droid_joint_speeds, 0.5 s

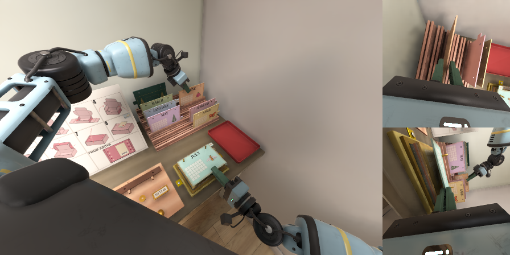R joints 84 39 -105 119 -60 -35 21, 426 25 56, 55 83 -8, 3 7 100, 3. L joints 127 36 -103 61 -76 55 -12, 735 271 173, 42 -26 -87, -56 -83 -2, 15. Torso joints 374. Base. Head 22 47. Camera 200 30 516, 63 25 -73, 37 -93 0

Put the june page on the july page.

[0.05, -0.01, -0.04, 0.02, 0.15, 0.00, -0.11, 0.84, -0.01, 0.00, 0.00, -0.01, 0.00, -0.01, 0.00, 1.00, 0.000, 0.000, 0.000, 0.000, 0.00, 0.00]
